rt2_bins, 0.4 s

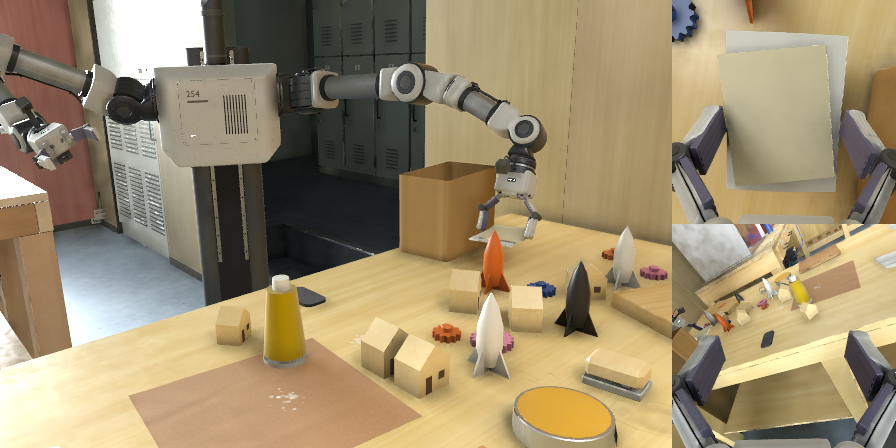R 535 -271 1068, 78 62 -7, 54 -72 -44, 96. L 664 591 863, 29 -33 -90, -75 -66 0, 92. Camera 1789 81 1225, -95 13 -27, 15 99 -3

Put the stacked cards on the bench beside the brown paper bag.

0 128 128 128 128 128 128 0 118 128 88 129 128 123 15
